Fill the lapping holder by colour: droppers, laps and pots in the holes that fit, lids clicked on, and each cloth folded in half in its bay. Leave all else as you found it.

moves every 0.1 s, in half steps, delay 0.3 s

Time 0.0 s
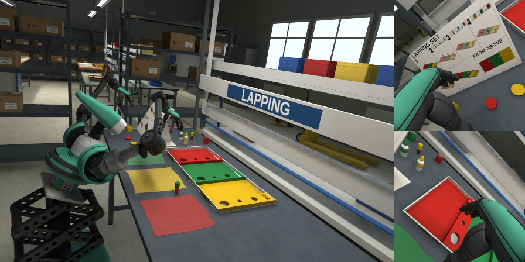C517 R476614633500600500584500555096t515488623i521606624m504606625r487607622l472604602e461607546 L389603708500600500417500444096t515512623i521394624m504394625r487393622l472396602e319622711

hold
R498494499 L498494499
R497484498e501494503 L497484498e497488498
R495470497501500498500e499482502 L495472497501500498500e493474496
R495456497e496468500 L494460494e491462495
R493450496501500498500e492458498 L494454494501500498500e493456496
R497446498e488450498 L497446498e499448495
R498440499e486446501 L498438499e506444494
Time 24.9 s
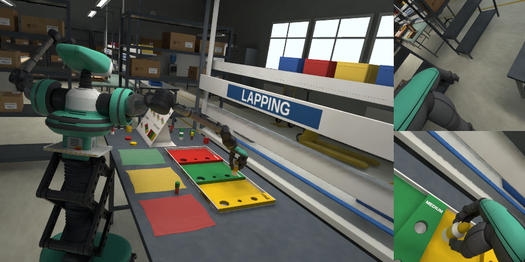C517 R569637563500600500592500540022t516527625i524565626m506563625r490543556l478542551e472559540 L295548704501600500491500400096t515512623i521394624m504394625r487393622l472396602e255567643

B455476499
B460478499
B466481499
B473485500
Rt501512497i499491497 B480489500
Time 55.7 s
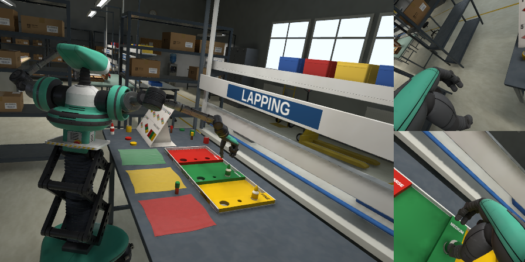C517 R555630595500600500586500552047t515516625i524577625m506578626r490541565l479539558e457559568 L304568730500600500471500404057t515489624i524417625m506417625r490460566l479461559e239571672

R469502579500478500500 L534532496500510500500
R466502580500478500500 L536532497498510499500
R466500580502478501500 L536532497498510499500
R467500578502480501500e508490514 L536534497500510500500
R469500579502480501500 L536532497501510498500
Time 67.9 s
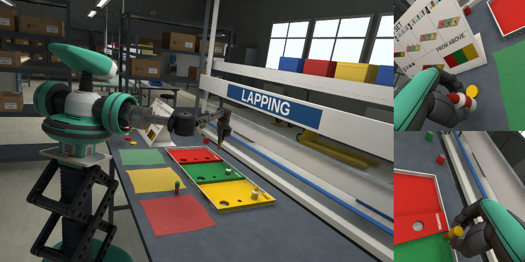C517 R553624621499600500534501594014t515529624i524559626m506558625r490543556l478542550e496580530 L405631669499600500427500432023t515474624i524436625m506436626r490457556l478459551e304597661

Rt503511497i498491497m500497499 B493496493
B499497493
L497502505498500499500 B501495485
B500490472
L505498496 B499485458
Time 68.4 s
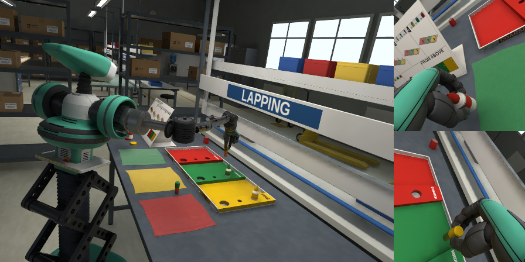C517 R558624601499600500539500592014t515529624i524559626m506558625r490543556l478542550e496580516 L413631657499600500423500436023t515474624i524436625m506436626r490457556l478459551e310597656

B498480447
B498477438
B497475430
B497473423
B497472419
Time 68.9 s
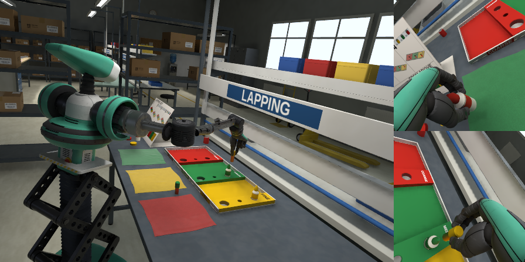C517 R568624574499600499551501586014t516529624i524559626m506558625r490543556l478542550e495580494 L432631648500600500415500447023t515474624i524436625m506436626r490457556l478459551e333598661

B498471417
B497471418
B497471420
B497473425
Rt501511497 B498475431
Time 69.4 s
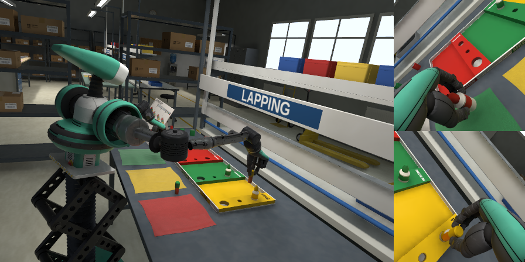C517 R578624512499600500572501569014t516529624i524559626m506558625r490543556l478542550e485580454 L467631620500600500404500472023t515474624i524436625m506436626r490457556l478459551e376597659

B499479439
B499482449
R498498503498500499500 B499486461
B499490474
B500496487
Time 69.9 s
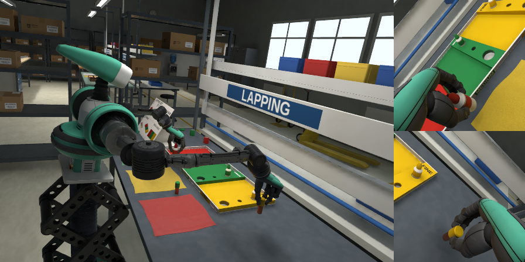C517 R572624456499600500587501549014t515529624i524558626m506558625r490543556l478542550e469580424 L490631588499600500400499496023t515474624i524436625m506436626r490457556l478459551e410597649

hold
hold
hold
hold
hold
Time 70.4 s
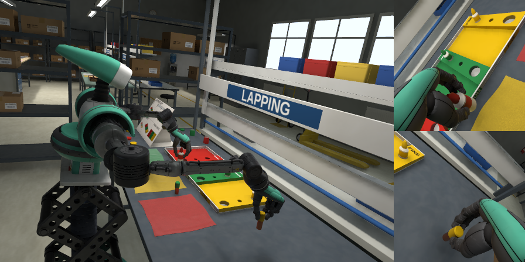C517 R567624442500600500590500544014t515529624i524558626m506558625r490543556l478542550e464579418 L495631579500600500400500502023t515474624i524436625m506436626r490457556l478459551e417597646

R500500509500504500500 L505498507500498500500
R499500522500510500500 L511500518500496500500
R497500537500514500500 L517500530500494500500
R499502546500520500500 L524500539500492500500
R499504559500526500500 L530500549500490500500
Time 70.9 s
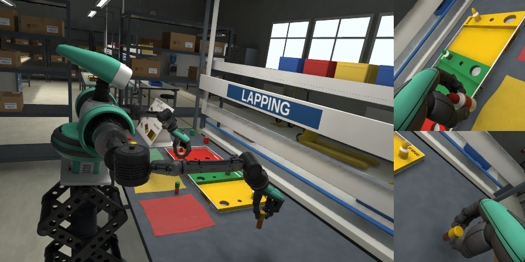C517 R568624443500600500591501542014t515529624i524558626m506558625r490543556l478542550e465579418 L496631580500600500400500502023t515474624i524436625m506436626r490457556l478459551e417597646

R500504569500530500500 L536500555500488500500
R499504575500532500500 L538500558501488498500
R499504575500534500500 L539498561501486498500
R499504575500534500500 L539500561500486500500
R499502575500532500500 L539500561500486500500
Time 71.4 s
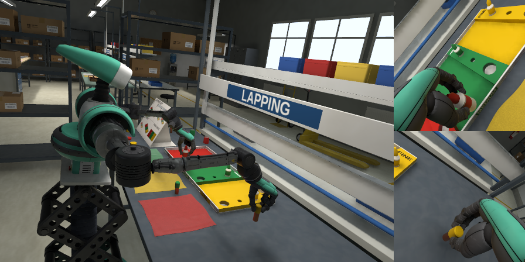C517 R568625457500600500597500523014t515529624i524558626m506558625r490543556l478542550e467582420 L503632591499600500400499493023t515474624i524436625m506436626r490457556l478459551e415597647

R500504573500532500500 L540500559501488498500e504490500
R500504573500532500500 L540498559501488498500
R499506575500534500500 L539498561501486498500
R499504575500534500500 L537500560501486498500
R499506575500532500500 L539500561501486498500
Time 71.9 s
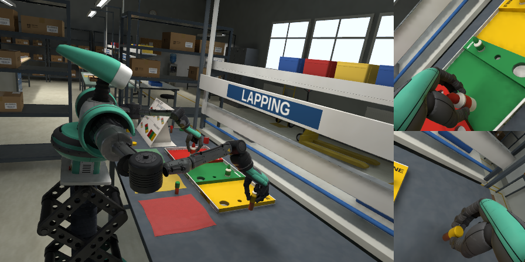C517 R568627476500600500600500494014t515529624i524558626m506558625r490543556l478542550e477589427 L513632607500600500402500482023t515474624i524436625m506436626r490457556l478459551e416595647

R499504575500532500500 L539500561500488500500
R499508575500532500500 L538500558500488500500
R497510574500530500500e540516571 L538502558501488498500
R494518575500526500500 L538508558501488498500
R492522574500524500500 L538512558501488498500
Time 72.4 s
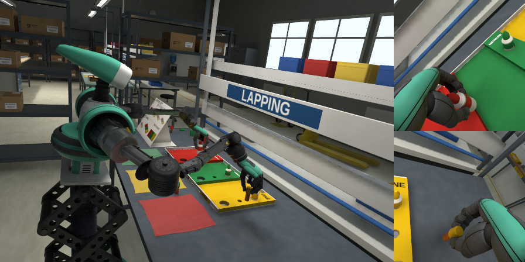C517 R568628495500600500594500465014t515529624i524558626m506558625r490543556l478542550e488597443 L523632622499600500404499471023t515474624i524436625m506436626r490457556l478459551e420595645

R492524567499520502500 L534514549501488498500
R493522556500516500500 L527512541501490498500
R495516541500512500500 L520508530501494498500
R495510529500508500500 L513506521500496500500
R497504514500504500500 L507502511
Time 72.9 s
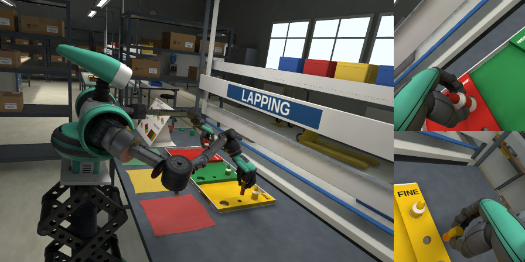C517 R566634513500600500584500446014t515529624i524558626m506558625r490543556l478542550e495601460 L532635636500600500408500461023t515474624i524436625m506436626r490457556l478459551e426595641

R497500505
Li499506499m500507497
hold
hold
L500502500
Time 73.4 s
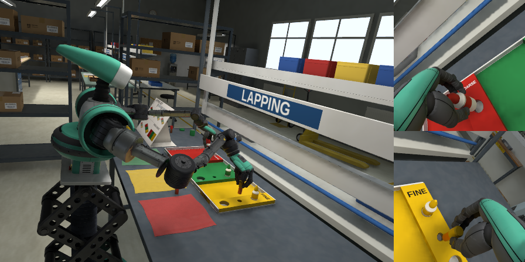C517 R566636518500600500581500442014t515529624i524558626m506558625r490543556l478542550e496602464 L535636640500600500409500459023t515474624i524436625m506436626r490457556l478459551e428595639

L500506500
L500510500
L500512500
L500512500
L501512498
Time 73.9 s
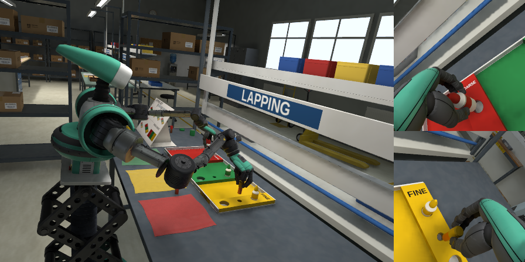C517 R566636518500600500582500442014t515529624i524558626m506558625r490543556l478542550e496602464 L535637640500600500409500459023t515474624i524436626m506436625r490457556l478459551e428596639

L503510499
L502510501
L500510500e499498502
L500512500
L499510502
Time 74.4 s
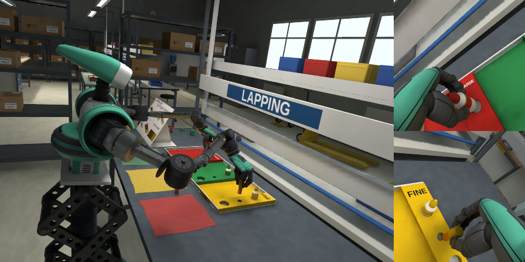C517 R566636518500600500582500442014t515529624i524558626m506558625r490543556l478542550e496602464 L536640640500600500409500459023t515474624i524436626m506436625r490457556l478459551e428597639

L500510500
L500510500
L500512500
L499512502
L500508500
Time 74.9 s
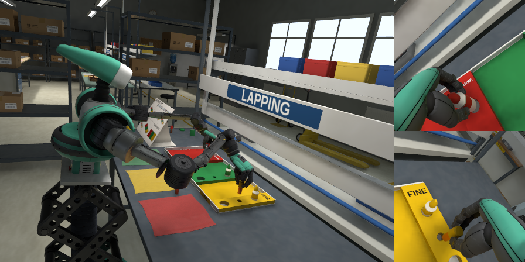C517 R566636518500600500582500442014t515529624i524558626m506558625r490543556l478542550e496602464 L536643640500600500409500459023t515474624i524436626m506436625r490457556l478459551e428597639

L498506499
L498504499
L498506499
L500504500
L500506500
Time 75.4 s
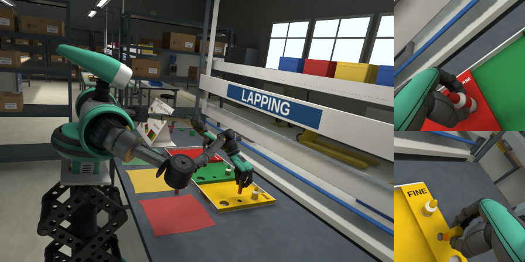C517 R566636518500600500582500442014t515529624i524558626m506558625r490543556l478542550e496602464 L536646640500600500409500459023t515474624i524436626m506436625r490457556l478459551e428598638

L500504500
L498506499
L500506500
L500506500
L500506500
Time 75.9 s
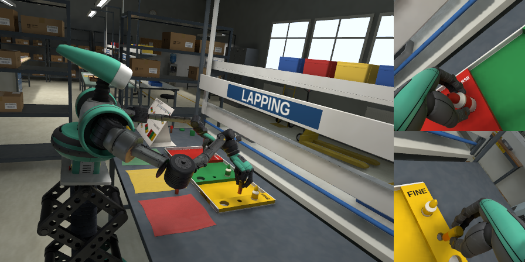C517 R566636518500600500582500442014t515529624i524558626m506558625r490543556l478542550e496602464 L536648640500600500409500459023t515474624i524436626m506436625r490457556l478459551e428599638

L498506499
L500504500
L500502500
L500502500
L497504501
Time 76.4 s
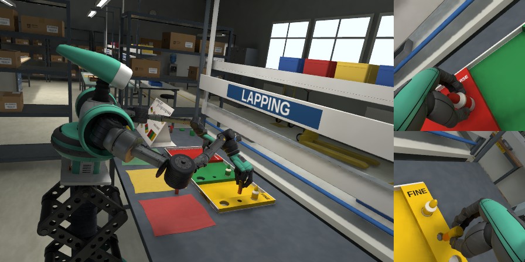C517 R566636518500600500582500442014t515529624i524558626m506558625r490543556l478542550e496602464 L536649640500600500409500459023t515474624i524436626m506436625r490457556l478459551e428600638

L499504502
L500504500
L500504500
hold
L500504500
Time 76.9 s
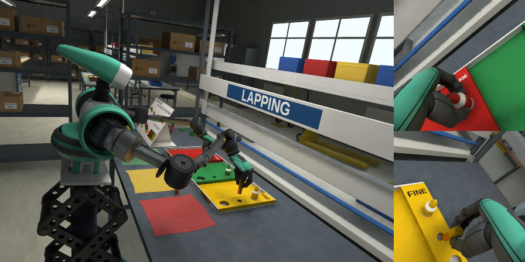C517 R566636518500600500582500442014t515529624i524558626m506558625r490543556l478542550e496602464 L536650640500600500409500459023t515474624i524436626m506436625r490457556l478459551e428600638

hold
L500500500
hold
hold
hold
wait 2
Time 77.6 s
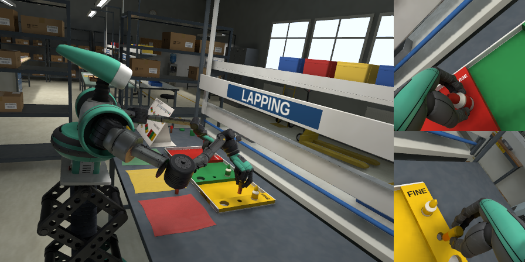C517 R566636518500600500582500442014t515529624i524558626m506558625r490543556l478542550e496602464 L536650640500600500409500459023t515474624i524436626m506436625r490457556l478459551e428600638

Lt501489498i500505499m499506498
Lt500495499i500502499m500503499
Lt500501500i500499500m500499500
hold
Lt500501500i499498500m500498500
Lt500502500i500497500m500498500
Lt500504500i500496500m500496500
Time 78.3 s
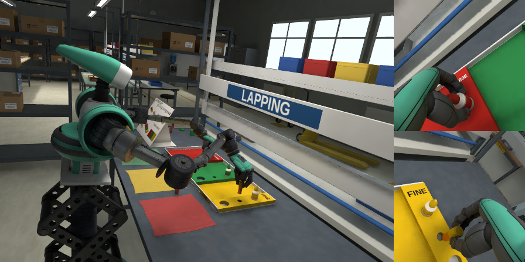C517 R566636518500600500582500442014t515529624i524558626m506558625r490543556l478542550e496602464 L536650640500600500409500459026t515476625i524435626m506435625r490457556l478459551e428600638

Lt500509500i500489500m500490500r500502504l500501504
Lt500512500i500486500m500486500r500501504l500501503
Lt500508500r500502507l501502506
Lr500500504l500500503
Lr500500503l500500503
Lr500500502l500500502
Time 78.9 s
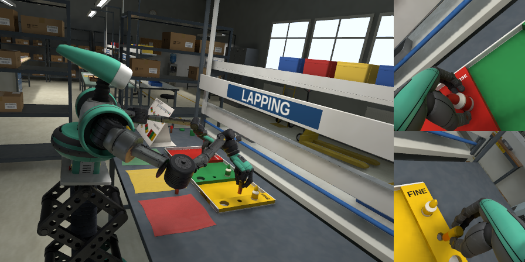C517 R566636518500600500582500442014t515529624i524558626m506558625r490543556l478542550e496602464 L536651640500600500409500459045t515484625i524424626m506425625r490458559l478459553e428600638

Lr500500502
hold
Lr500500502l501500501
Lr500501501
L500492500r500501501
L498484499
L498472499l500501501
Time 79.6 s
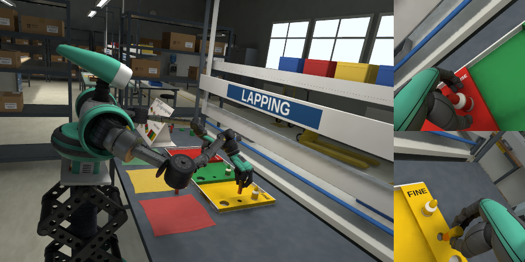C517 R566636518500600500582500442014t515529624i524558626m506558625r490543556l478542550e496602464 L536651640500600500409500459055t515488625i524419626m506419625r490459566l479460559e428600638

L497462501
L500450500
L500442500
L500440500
L500446500
